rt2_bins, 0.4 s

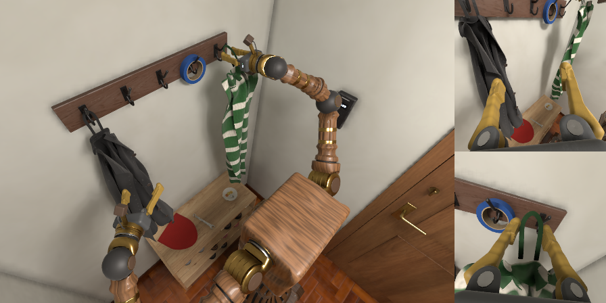R 555 -189 1698, 99 3 -16, 4 -100 0, 36. L 389 338 1526, 71 -69 -13, -64 -71 29, 100. Camera -28 393 2155, 44 -44 -79, -69 -72 1

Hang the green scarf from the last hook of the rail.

0 140 104 129 128 128 125 255 128 128 128 128 128 128 0
